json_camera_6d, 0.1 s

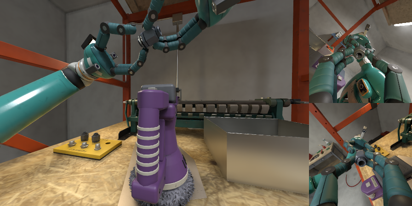R 0 -146 217, -87 29 41, 50 39 78, 21, tips 0 -19 145, 12 18 146, -12 19 146. L -41 -135 235, 89 -25 -38, -44 -71 -55, 32, tips 0 25 145, 12 -24 146, -12 -24 146. Base. Camera 1105, 0 -100 -1
{"right": {"position": [0.000, -0.146, 0.217], "rotation": [-0.067, -0.875, 0.480, 0.497, 0.388, 0.776], "gripper": 0.021, "thumb": [0.000, -0.019, 0.145], "index": [0.012, 0.018, 0.146], "middle": [-0.012, 0.019, 0.146]}, "left": {"position": [-0.041, -0.135, 0.235], "rotation": [0.134, -0.661, 0.739, -0.439, -0.708, -0.553], "gripper": 0.032, "thumb": [0.000, 0.025, 0.145], "index": [0.012, -0.024, 0.146], "middle": [-0.012, -0.024, 0.146]}, "base": [0.000, 0.000, 0.000]}

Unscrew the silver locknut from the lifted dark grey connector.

{"right": {"position": [0.000, -0.146, 0.218], "rotation": [-0.067, -0.875, 0.480, 0.497, 0.388, 0.776], "gripper": 0.006, "thumb": [0.000, 0.006, 0.133], "index": [0.012, -0.002, 0.139], "middle": [-0.012, -0.002, 0.137]}, "left": {"position": [-0.038, -0.135, 0.235], "rotation": [0.132, -0.659, 0.740, -0.433, -0.710, -0.555], "gripper": 0.025, "thumb": [0.000, 0.021, 0.145], "index": [0.012, -0.020, 0.146], "middle": [-0.012, -0.019, 0.146]}, "base": [0.000, 0.000, 0.000]}
